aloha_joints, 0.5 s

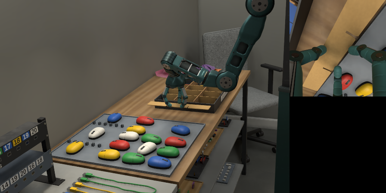R joints -27 16 100 -44 -113 -104, 444 106 80, 0 0 -100, -37 93 0, 52, tips 0 -35 152, 29 17 151, -29 17 151. Torso joints 711. Base. Camera -669 1366 701, 69 -65 -32, -70 -71 -7
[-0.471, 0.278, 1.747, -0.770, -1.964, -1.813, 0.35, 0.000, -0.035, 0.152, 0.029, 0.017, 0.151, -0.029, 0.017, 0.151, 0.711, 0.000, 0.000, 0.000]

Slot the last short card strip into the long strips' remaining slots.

[-0.471, 0.291, 1.777, -0.784, -1.996, -1.847, 0.25, 0.000, -0.023, 0.148, 0.023, 0.013, 0.148, -0.022, 0.012, 0.149, 0.711, 0.000, 0.000, 0.000]
